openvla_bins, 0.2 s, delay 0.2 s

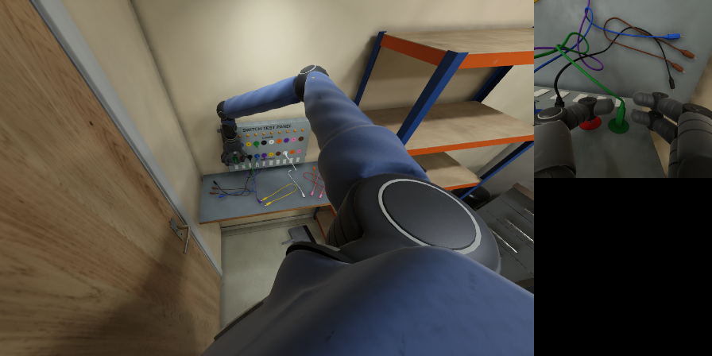R -202 -96 1133, -2 65 76, -97 18 -18, 25, tips 0 -25 158, 15 23 160, -15 22 160. Base. Head -44 46. Camera 912, 0 -69 -73

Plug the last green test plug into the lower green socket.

128 128 128 128 128 128 40 128 128 128 128 128 128 128 128 128 128 128 128 128 128
